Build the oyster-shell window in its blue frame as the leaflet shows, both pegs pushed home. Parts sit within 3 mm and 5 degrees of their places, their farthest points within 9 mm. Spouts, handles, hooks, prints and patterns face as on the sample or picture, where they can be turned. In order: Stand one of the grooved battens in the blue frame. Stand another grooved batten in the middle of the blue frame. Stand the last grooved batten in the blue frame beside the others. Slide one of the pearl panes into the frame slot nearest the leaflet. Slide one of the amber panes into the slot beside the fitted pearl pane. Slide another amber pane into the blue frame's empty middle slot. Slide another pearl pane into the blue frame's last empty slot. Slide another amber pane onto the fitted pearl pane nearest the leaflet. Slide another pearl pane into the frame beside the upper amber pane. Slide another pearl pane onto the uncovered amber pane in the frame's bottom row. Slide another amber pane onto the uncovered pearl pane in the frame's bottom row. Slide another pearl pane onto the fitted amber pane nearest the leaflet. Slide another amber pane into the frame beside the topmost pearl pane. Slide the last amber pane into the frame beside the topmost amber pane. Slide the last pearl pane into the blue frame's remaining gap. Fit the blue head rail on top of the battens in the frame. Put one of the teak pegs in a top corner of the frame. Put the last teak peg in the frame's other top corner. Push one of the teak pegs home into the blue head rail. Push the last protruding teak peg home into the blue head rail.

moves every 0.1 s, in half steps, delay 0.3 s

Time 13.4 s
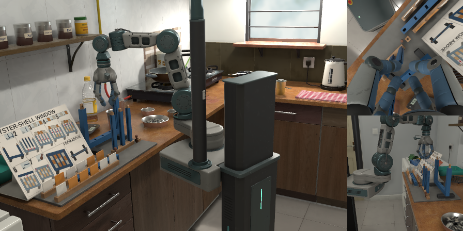C517 R423619682500600500413500549028t500476657i523500657m500523657r477500657e495552675

R507540505
R502532500
R500524500
R500512500
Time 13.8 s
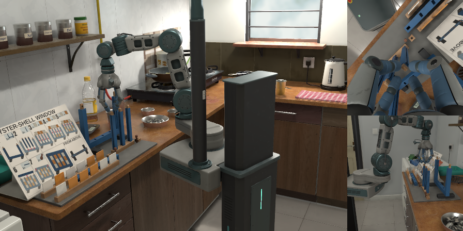C517 R426627685500600500413500550028t500476657i523500657m500523657r477500657e497552676

hold
hold
R500500500t500505500i495500500m500495500r505500500
hold
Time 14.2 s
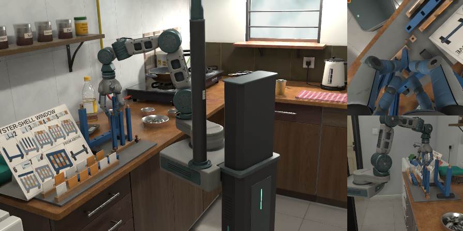C517 R426631685500600500413500550028t500476657i523500657m500523657r477500657e497552676

Rt500505500i495500500m500495500r505500500
Rt500505500i495500500m500495500r505500500
Rt500505500i495500500m500495500r505500500
Rt500505500i495500500m500495500r505500500
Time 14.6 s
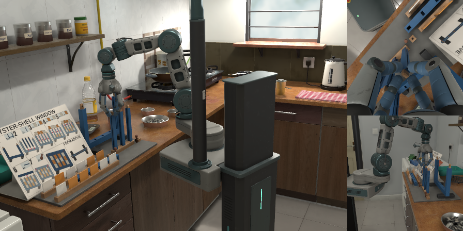C517 R426631685500600500413500550019t500481657i519500657m500519657r481500657e497552676

Rt500505500i495500500m500495500r505500500
Rt500500499i495500500m500499500r505500500
Rt500500499i495500500m500500499r505500500
Ri499500500r503500500
